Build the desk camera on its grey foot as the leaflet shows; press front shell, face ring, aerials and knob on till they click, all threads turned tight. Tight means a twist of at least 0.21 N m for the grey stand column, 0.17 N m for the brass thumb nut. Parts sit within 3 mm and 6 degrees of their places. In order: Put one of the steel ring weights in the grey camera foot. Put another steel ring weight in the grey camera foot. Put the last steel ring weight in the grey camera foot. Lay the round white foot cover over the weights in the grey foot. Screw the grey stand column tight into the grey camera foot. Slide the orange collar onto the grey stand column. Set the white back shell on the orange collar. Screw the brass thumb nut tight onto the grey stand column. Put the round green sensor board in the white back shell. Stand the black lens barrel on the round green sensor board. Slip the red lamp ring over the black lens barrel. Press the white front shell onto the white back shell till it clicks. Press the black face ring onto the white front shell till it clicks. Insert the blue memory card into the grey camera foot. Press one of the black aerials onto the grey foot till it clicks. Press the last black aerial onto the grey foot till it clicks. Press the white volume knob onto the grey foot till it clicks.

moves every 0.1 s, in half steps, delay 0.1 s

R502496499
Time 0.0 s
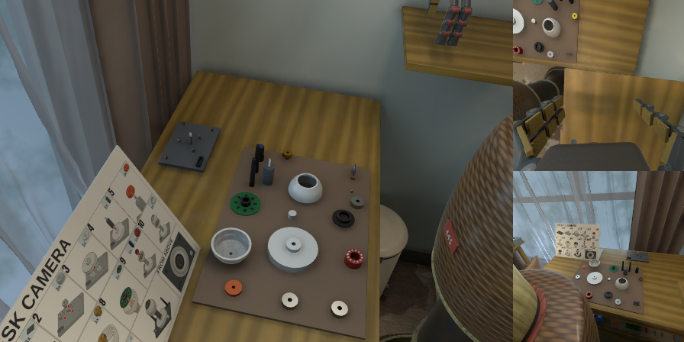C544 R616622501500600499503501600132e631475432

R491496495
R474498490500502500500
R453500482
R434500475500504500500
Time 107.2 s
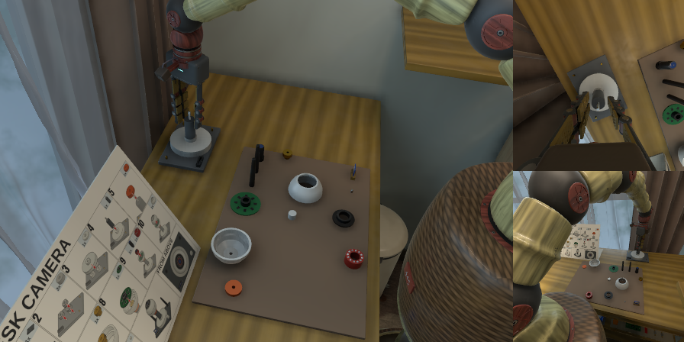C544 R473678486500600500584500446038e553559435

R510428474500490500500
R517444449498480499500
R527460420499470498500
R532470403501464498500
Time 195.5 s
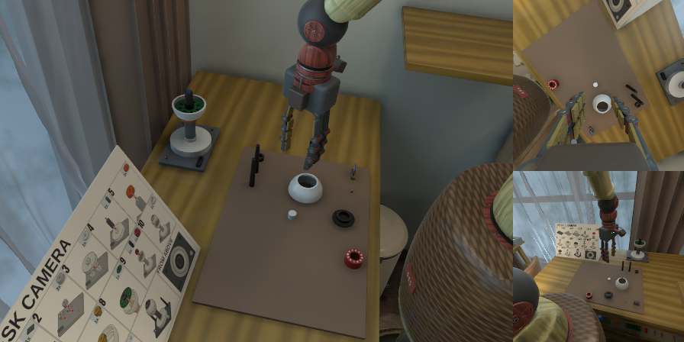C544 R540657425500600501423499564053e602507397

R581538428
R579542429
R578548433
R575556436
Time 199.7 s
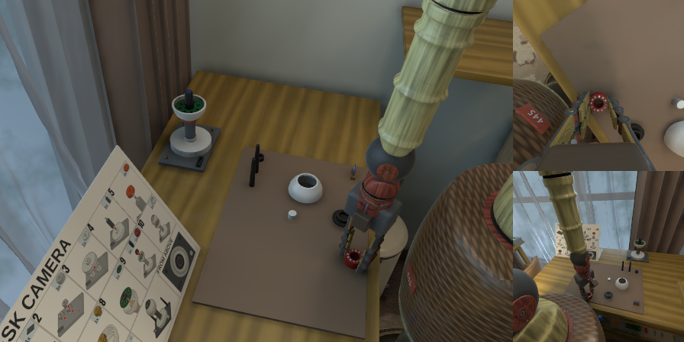C544 R569697398500600500422500563035e586526394

R493428508
R487412515
R473404528
R459406540
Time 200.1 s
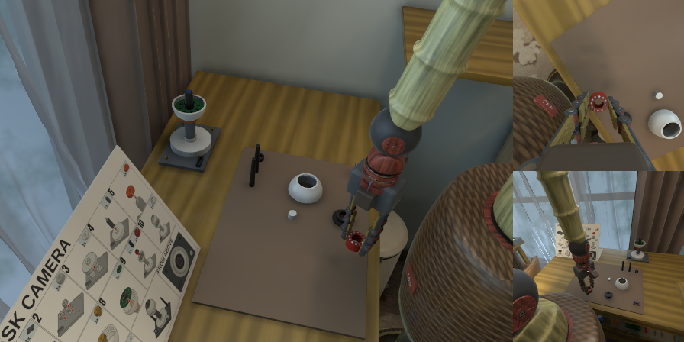C544 R566679402499600500422500562035e600514392

R443414552
R435422558501502498500
R432432563
R429438567
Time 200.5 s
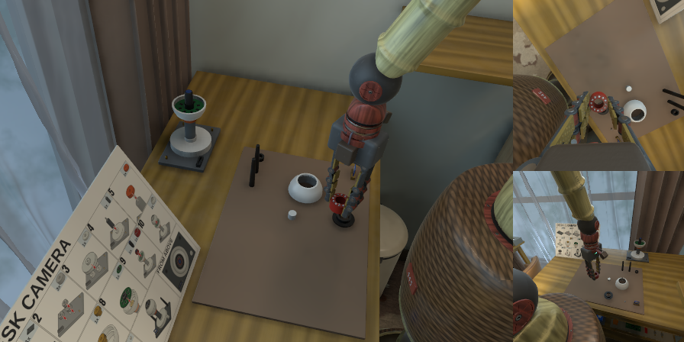C544 R554665412500600499422500563035e606507393

R426446570
R423450571
R423456573502502501500
R421460573
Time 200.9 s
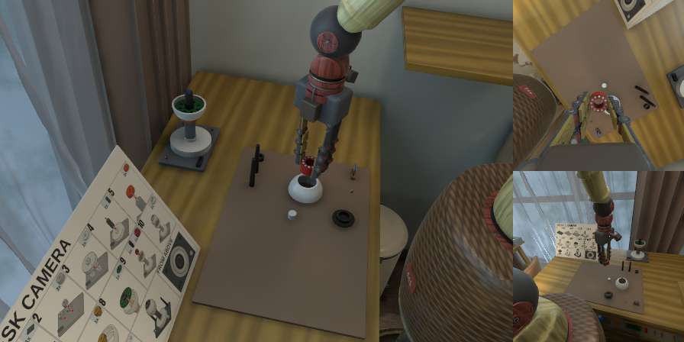C544 R537655427501600499423501563035e600508399

R421464573
R421468573
R421470573
R419474572501502502500
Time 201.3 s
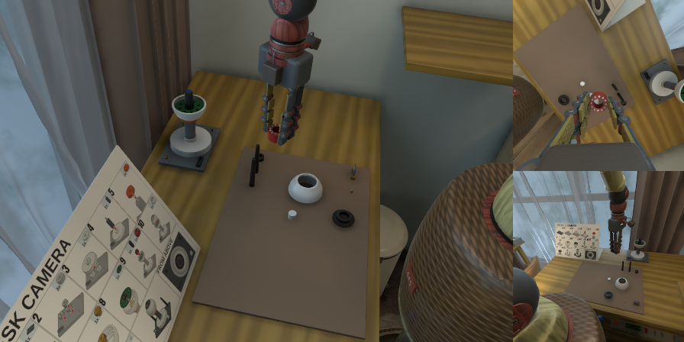C544 R518648445501600499423501564035e591512406

R418478574
R418480574
R418484574
R418486574
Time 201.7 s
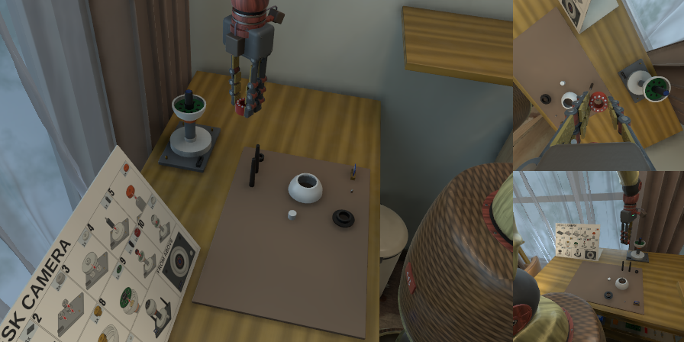C544 R500645461501600499423501564035e579519415

R418492574
R416496574501502502500
R419504572
R421510571
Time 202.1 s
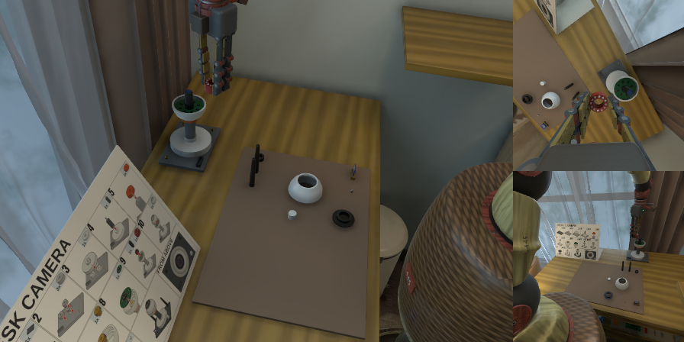C544 R484645475501600499424501565035e566533425

R433524560
R450534544
R473538521
R492532506
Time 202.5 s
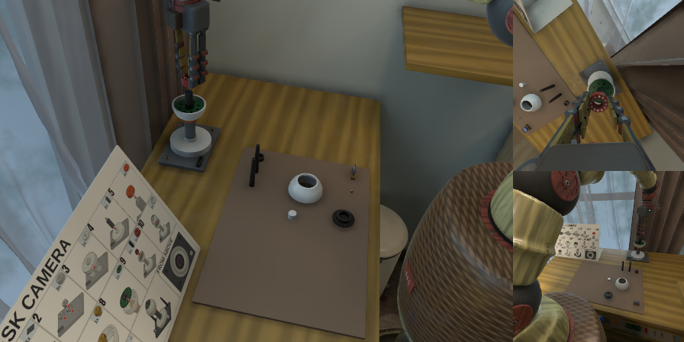C544 R473654486501600499424501565035e557547433

R503516497
R506502495
hold
hold
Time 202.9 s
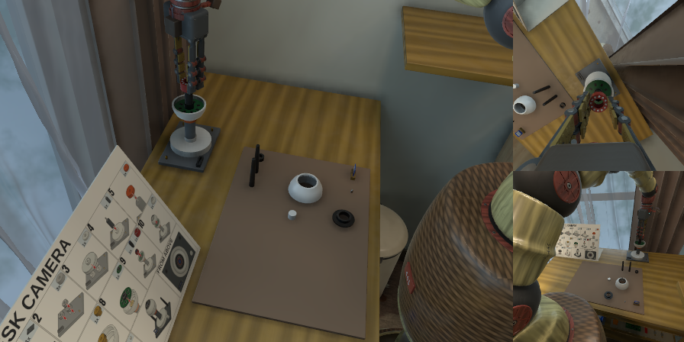C544 R473655486500600500424500565035e557548433

R501498498
hold
R502494494
hold
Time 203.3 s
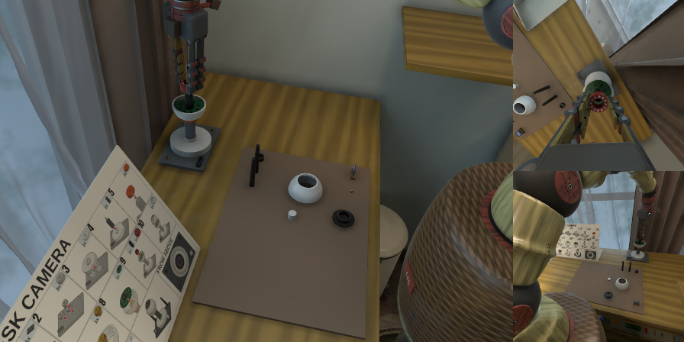C544 R473655486500600500424500565035e557548433

hold
R503496497
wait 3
R505500497
R505504497
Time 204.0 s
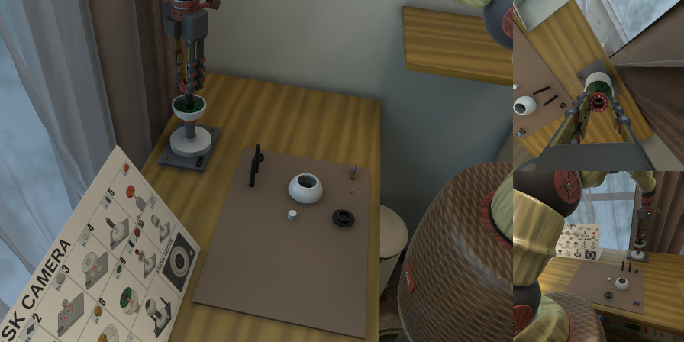C544 R473655485500600500424500565035e557548433

R502506499
R502506499
R502506499
R503506497
